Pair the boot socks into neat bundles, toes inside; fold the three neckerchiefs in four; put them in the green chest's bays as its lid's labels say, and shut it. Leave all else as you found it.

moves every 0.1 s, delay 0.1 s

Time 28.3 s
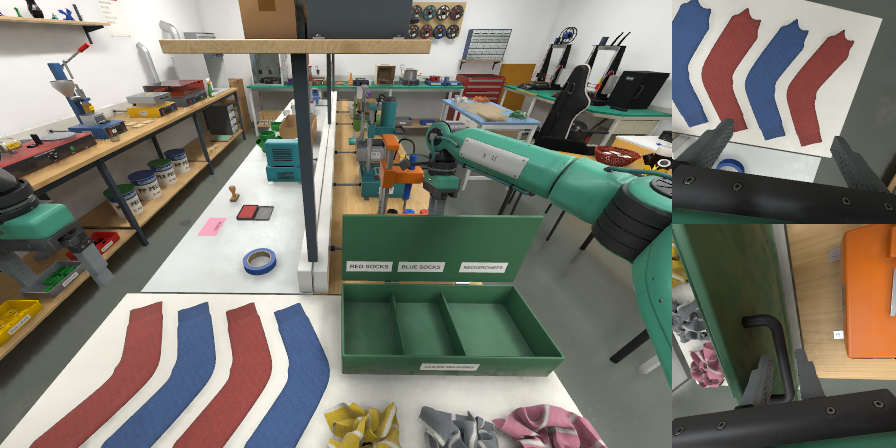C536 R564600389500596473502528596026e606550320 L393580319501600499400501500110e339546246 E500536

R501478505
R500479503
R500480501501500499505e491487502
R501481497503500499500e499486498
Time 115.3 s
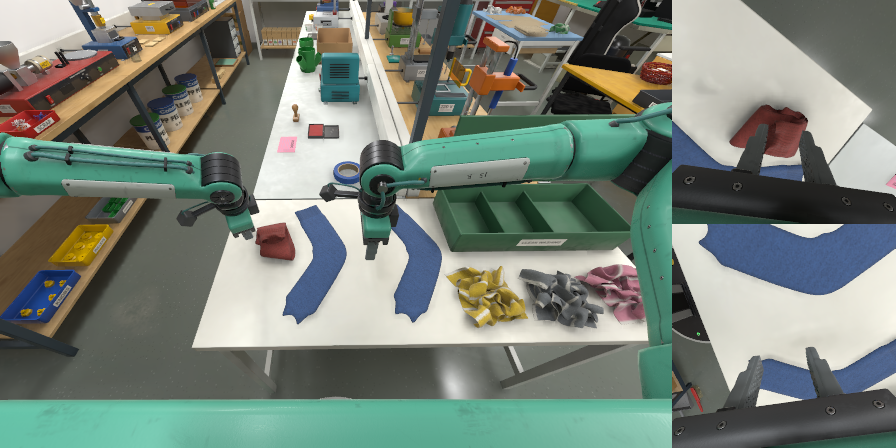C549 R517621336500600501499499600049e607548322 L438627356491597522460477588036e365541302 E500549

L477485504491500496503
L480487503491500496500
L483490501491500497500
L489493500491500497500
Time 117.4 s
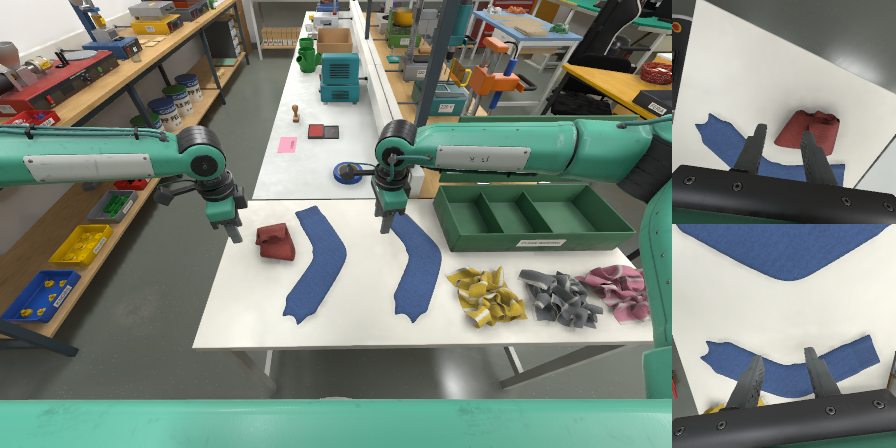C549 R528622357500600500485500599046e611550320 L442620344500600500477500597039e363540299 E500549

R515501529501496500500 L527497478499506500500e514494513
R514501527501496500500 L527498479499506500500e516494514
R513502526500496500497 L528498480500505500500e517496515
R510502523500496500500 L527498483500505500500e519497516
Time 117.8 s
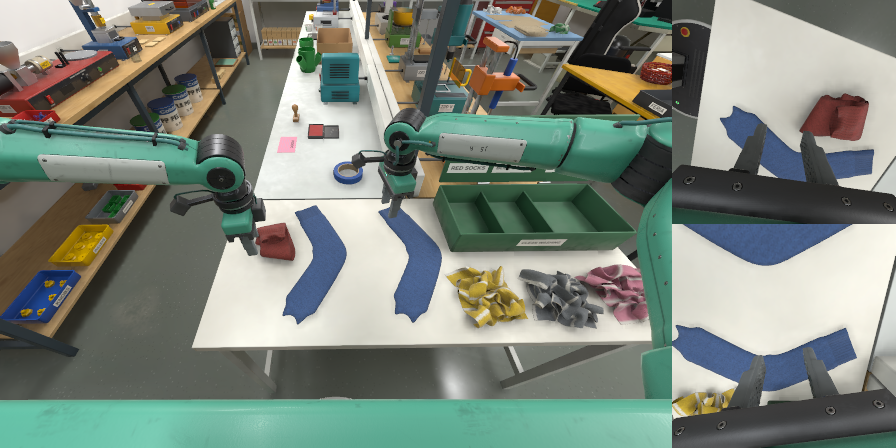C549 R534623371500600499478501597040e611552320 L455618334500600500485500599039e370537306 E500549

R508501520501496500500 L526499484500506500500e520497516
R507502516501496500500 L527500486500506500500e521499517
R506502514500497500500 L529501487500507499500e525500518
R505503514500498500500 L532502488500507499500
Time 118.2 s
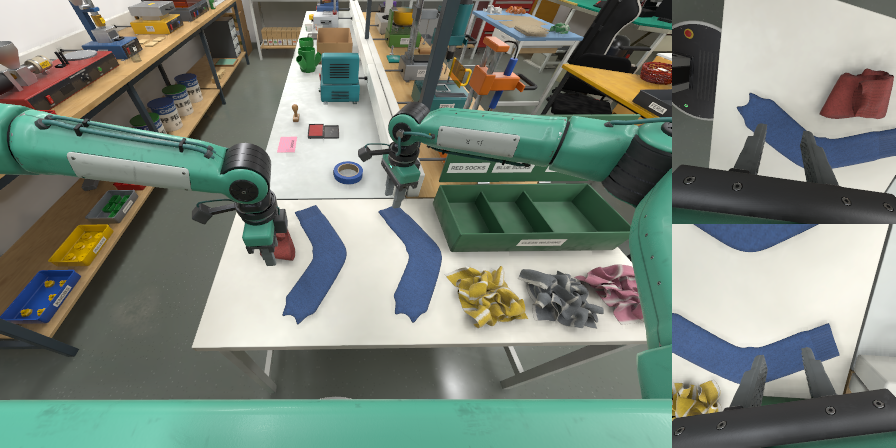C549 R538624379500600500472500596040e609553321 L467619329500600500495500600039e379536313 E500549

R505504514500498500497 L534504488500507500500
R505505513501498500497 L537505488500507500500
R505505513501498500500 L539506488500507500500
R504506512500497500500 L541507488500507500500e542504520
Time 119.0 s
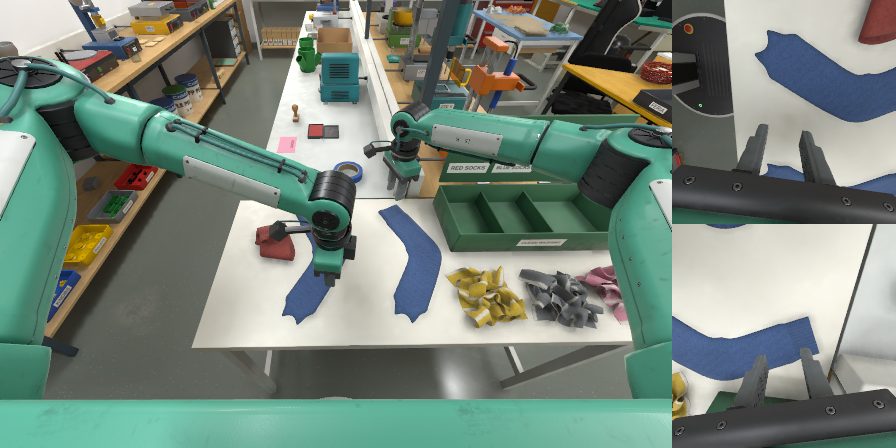C549 R541630391500600500466500594037e604557324 L501626319500600500515500599036e414539329 E500549

R502508510500498500500 L539510490500507500500
R502508509500497500500 L537511491500507499500
R502508508 L535512493500507499500
R501508507500498499500 L532511494500507500500e534511503
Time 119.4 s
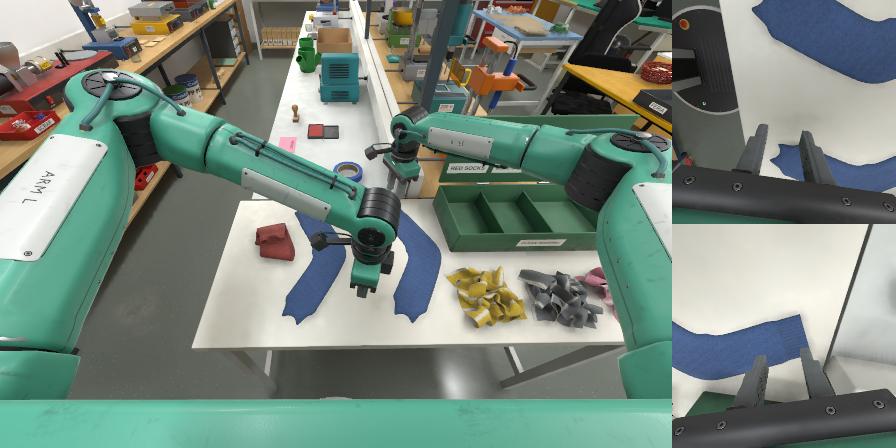C549 R542634395500600500463500593037e602559325 L515630316500600500524501597036e427543332 E500549

R501508506500497499497 L529511495501507500500e532508501
R500508505501497500500 L525511496501507499500
R500508504501498500500 L521511497500507499500
R499509504500499500500 L517511498500505499500
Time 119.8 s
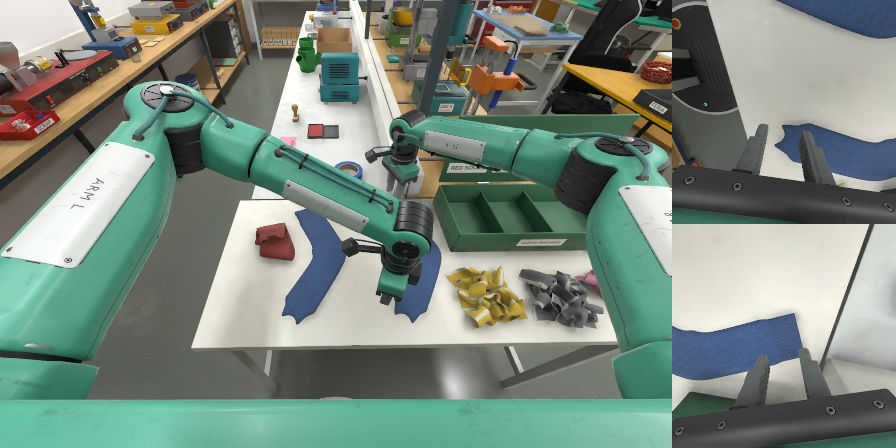C549 R543638398500600500459500591034e599562326 L529636314500600500536500593036e443548333 E500549

R499511503499499500500 L516512498501503499500
R499512502499499499500 L515514499502502499500
R499513502499499499500 L515515499502502499500
R499514502 L513516499502502499500
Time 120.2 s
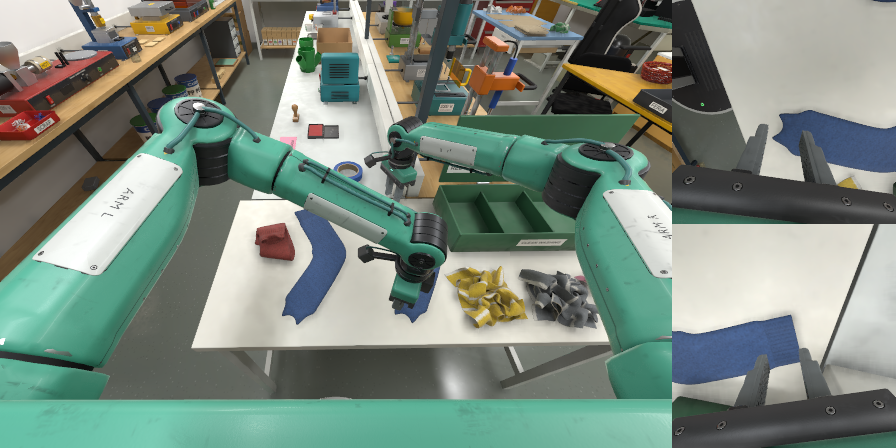C549 R543643399501600498458502591034e596565327 L535641314501600501539499592036e449551332 E500549

R499514502499500499500 L512516499501502499500
R499512501499500499500 L510514499501502499500
R499510500499499499500 L508512499501502499500e511507498
R499507500499499499500 L506509499502503499500
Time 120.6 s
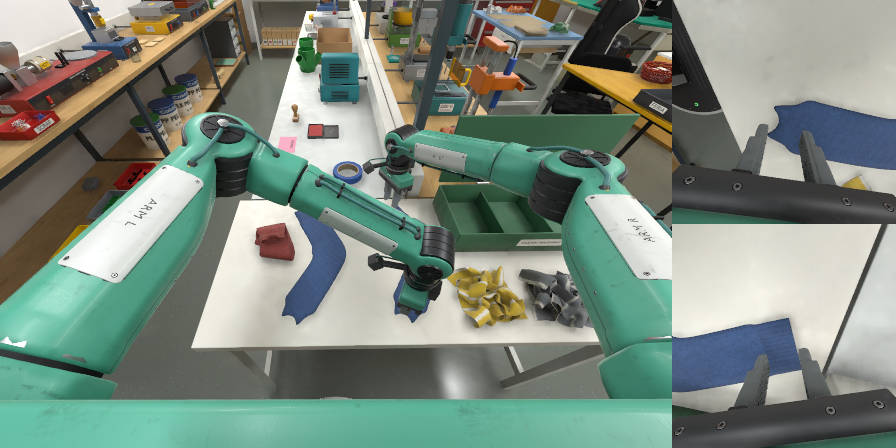C549 R543650400502600496457504590034e592569328 L541649314502600503542497591036e456557331 E500549

R499504499499499500500 L504505500
L501502500501501500500
R499499499
hold
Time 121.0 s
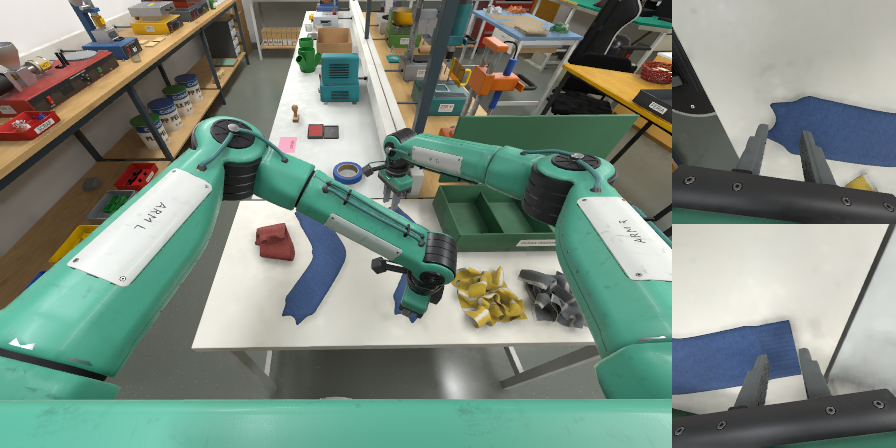C549 R543652401502600495456505590034e591570328 L542651314502600504544495589036e458558331 E500549

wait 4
R498498499 L498499498
hold
hold
hold
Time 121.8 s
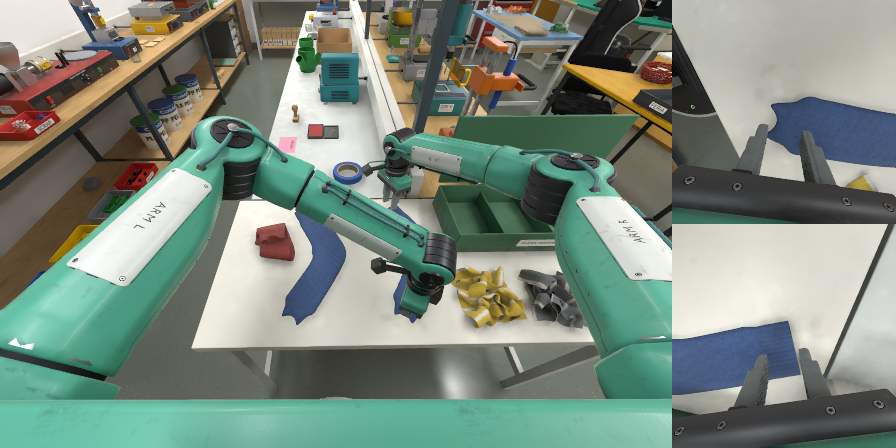C549 R543651401502600495456505590034e591570328 L542651314502600505544495589036e458558331 E500549

R499500499 L499500500
R500502499500500499500 L500502500
R500504498 L500505499
R500506498500499500500 L499507499
R500507499 L499508500
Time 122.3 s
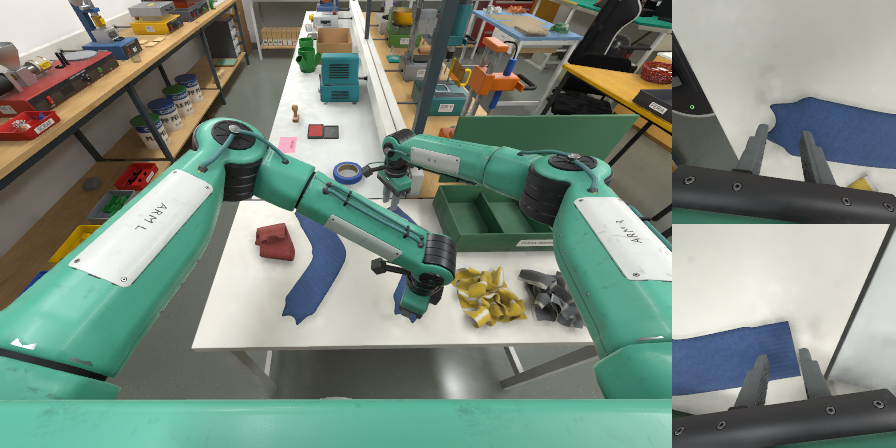C549 R543653401503600495456506590034e590571328 L542652314502600505544495589036e458559331 E500549

R500507500 L500508500500501499500
R500507499 L500508500
R500506499 L499507500
R500504499500499499500 L499505499
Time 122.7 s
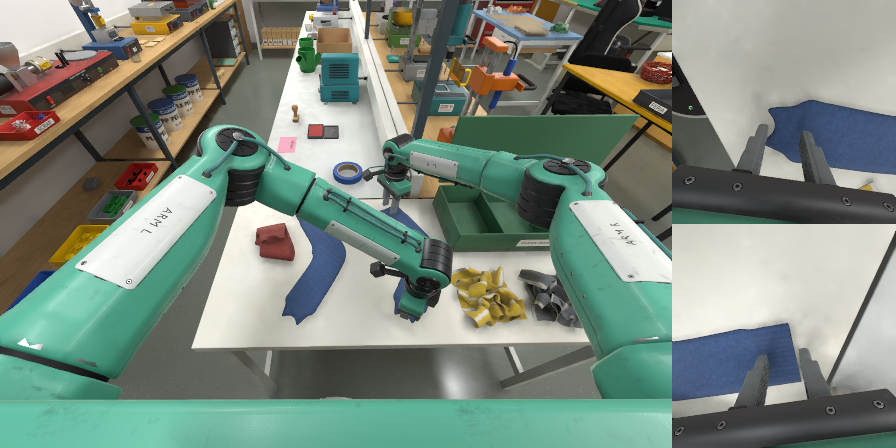C549 R543657401502600495456505589034e590573328 L542656315503600504545495589036e458562331 E500549

R500502499 L499503499
hold
R499500498
hold
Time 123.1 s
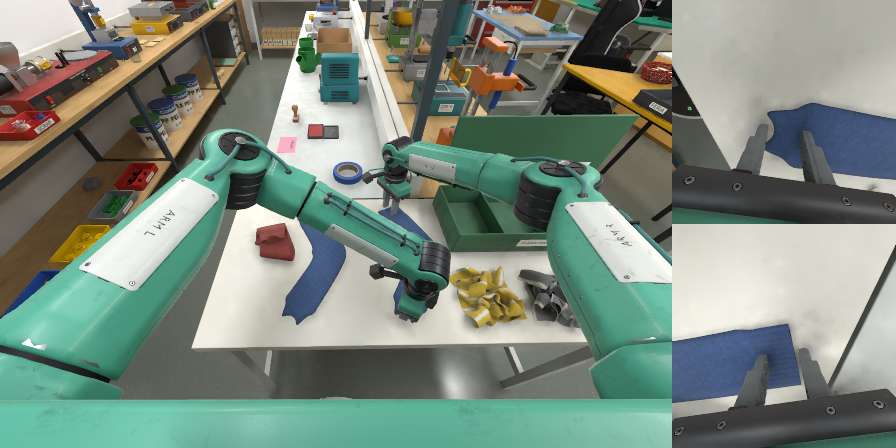C549 R544658401503600495455506589034e589574328 L542658315503600504545495589036e458563331 E500549

hold
L499500499
R499500499 L500501499
R500501499 L500501499
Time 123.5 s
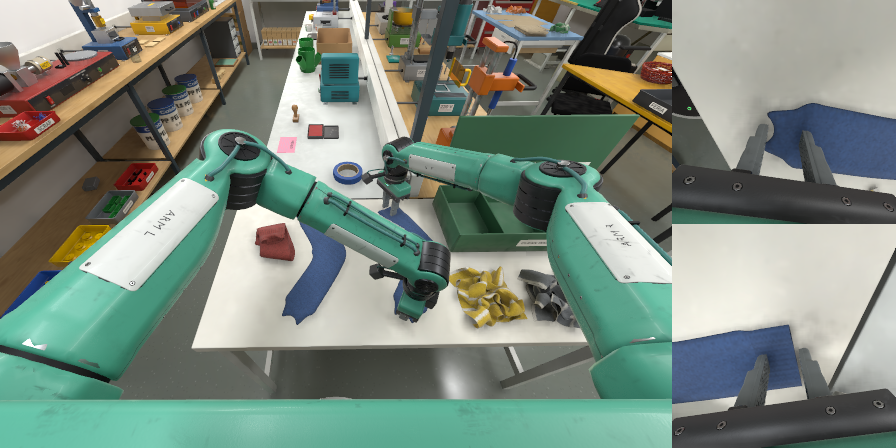C549 R543658401503600495455506589034e589574328 L542658315503600504545495589036e458563331 E500549

R500502499 L499501499
R499502498 L499502499
R499502498 L499502500
R499502498 L499502500
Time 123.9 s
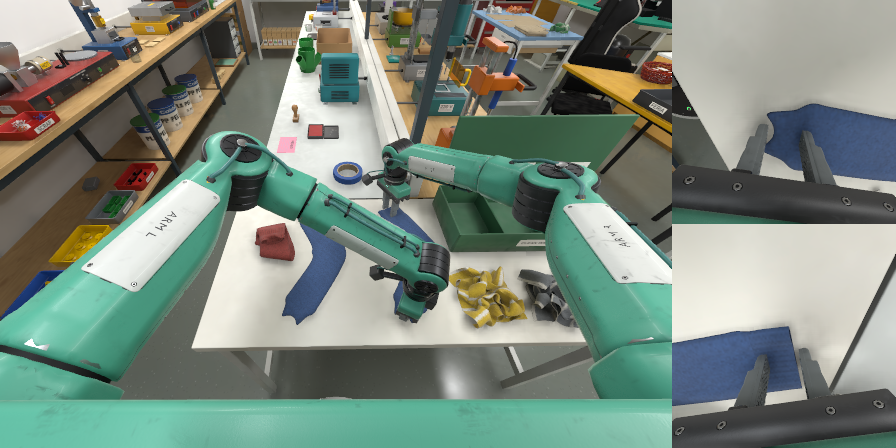C549 R544659401503600495455506589034e589574328 L542659315503600504545495589036e459564331 E500549

L499502499
R499503499500500500500 L499502499
L499502499
R499502498
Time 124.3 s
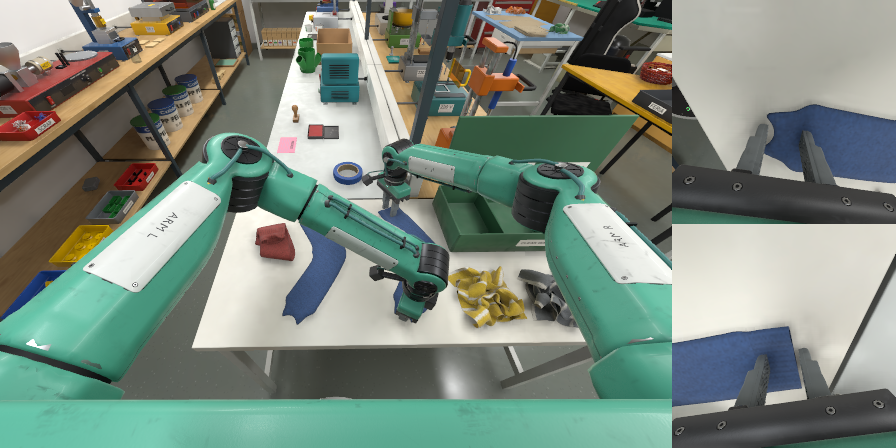C549 R544660401503600495455505589034e589575329 L542660315503600505545495589036e459564331 E500549

hold
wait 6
R499502498500500500496 L500502500501500500494
R500502497 L500501501
R501502496500500500493 L501501502500500499493
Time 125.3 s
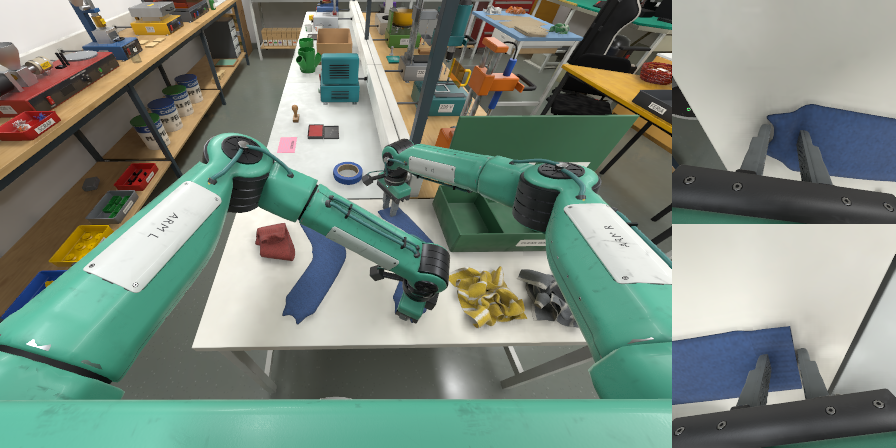C549 R544660401503600496455505589030e589575328 L543660316502600505545495589030e459564331 E500549

R501502496 L501501503
R501503496500500500494 L500502502500500500494
R501502496 L500502502
R501502496500500500496 L500502502500500500496
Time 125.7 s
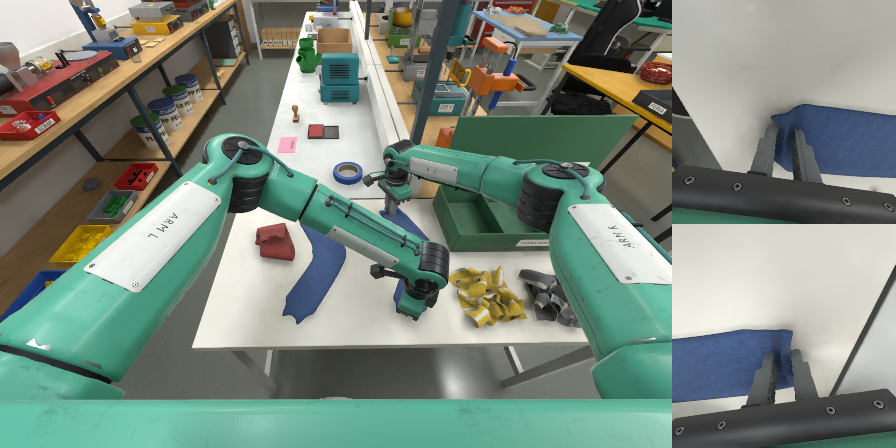C549 R544659400503600496455505589018e591574328 L543660317503600505545495589018e459564331 E500549

R501503496 L501501502
R501503496500500500496 L500502502500499500496
R502502496 L500502502
R502502496500500500497 L500502502500500500497
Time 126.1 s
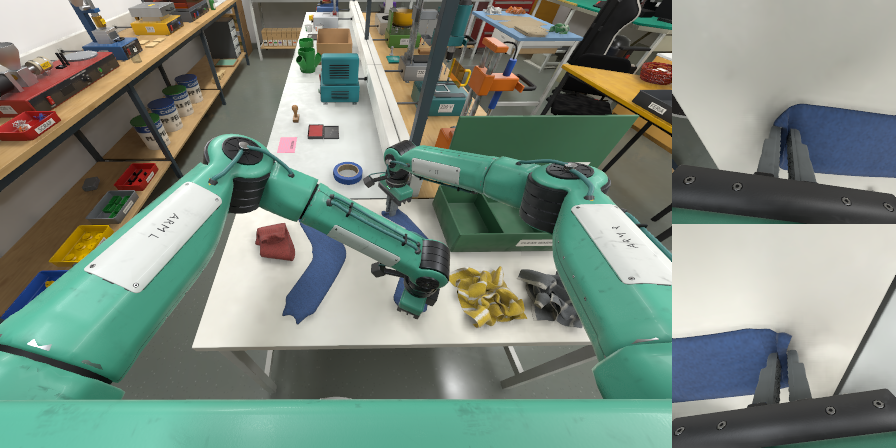C549 R545659399503600496455505589009e592574328 L544660318503600505545494589009e459565331 E500549

R501502496 L501502502
R501503496 L500502501
hold
R500502498 L499501500
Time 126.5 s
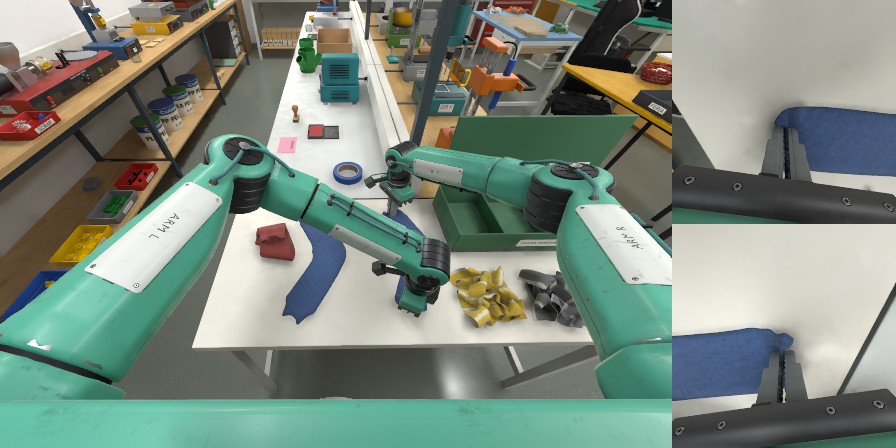C549 R545659398503600496455505589004e593574327 L544660319503600505545494589003e459565331 E500549

L499502500
hold
R500503498
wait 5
R500502498
hold
R500503499 L499501500
hold
L499502500
hold
R500502498
hold
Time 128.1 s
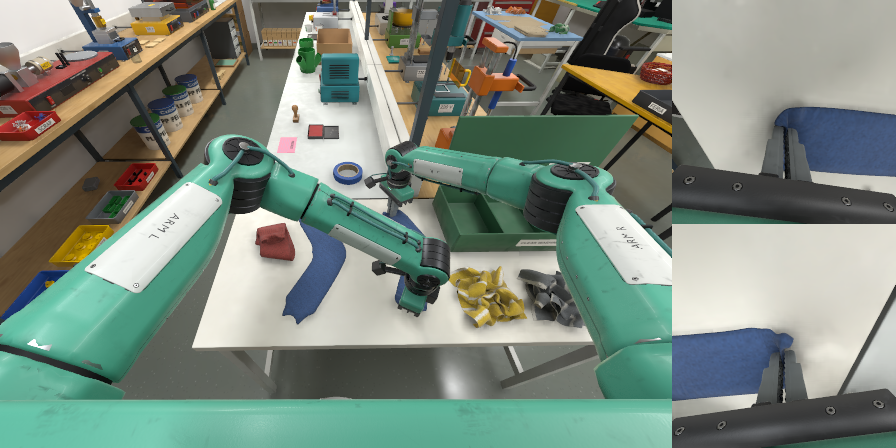C549 R545659398503600495455505589004e593574327 L544660319503600505545494589003e459565331 E500549

R500503499
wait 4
R500502499
hold
hold
R500503499
hold
hold
R500502499
hold
R500503499
hold
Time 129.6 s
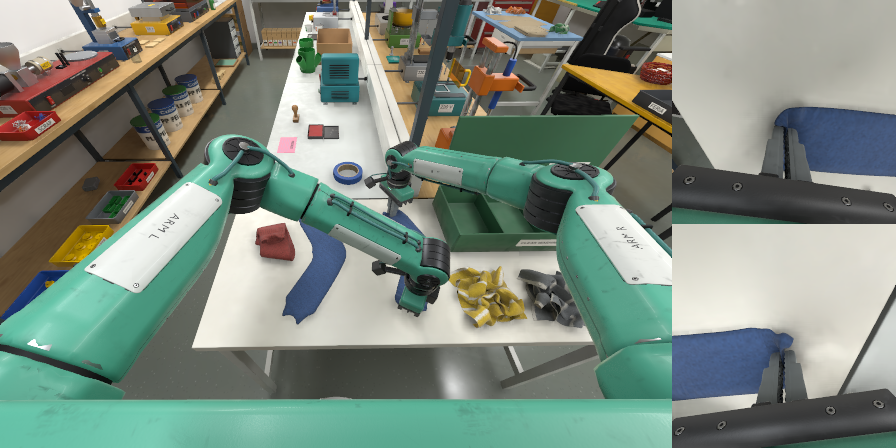C549 R545659398503600495455505589004e593574327 L544660319503600505545494589003e459565331 E500549

hold
hold
R500502499
hold
hold
R500503499
hold
hold
R500502499
hold
R500503499
hold
hold
hold
R500502499
hold
R500503499
hold
hold
R500502499
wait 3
R500500499 L499500500
R500497499 L499497500
R500492499 L499492499
R499486498500500500495 L499487498
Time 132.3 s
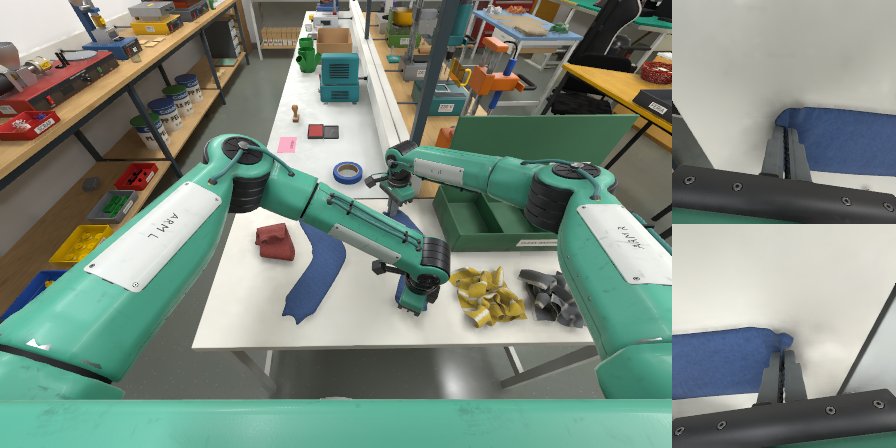C549 R545658397503600495455505589004e594573326 L544658318503600505545495589003e459564330 E500549

R498481498 L498482498
R499479498 L498480498
R499477499 L498478499
R498476499 L499476499
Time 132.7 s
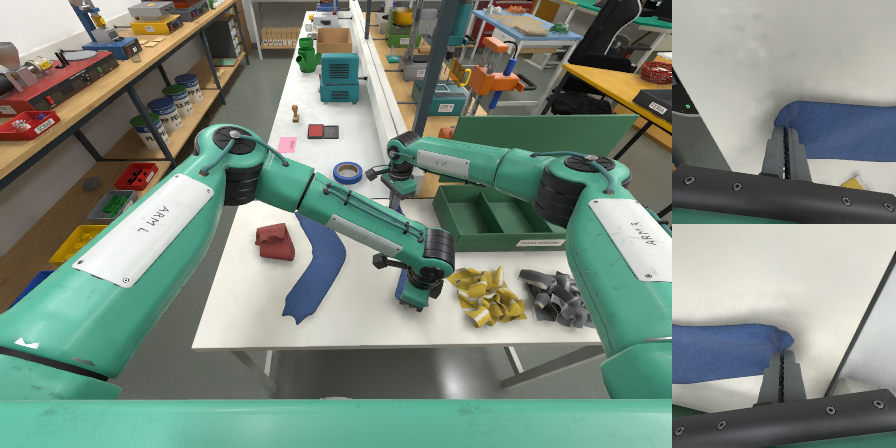C549 R545650397502600495455505589003e596569327 L544650318503600505545494589003e457559331 E500549

R498475499 L498475499
R498475499 L498476499e498484500
R498476498 L498477499e497485500
R498477499 L498477498
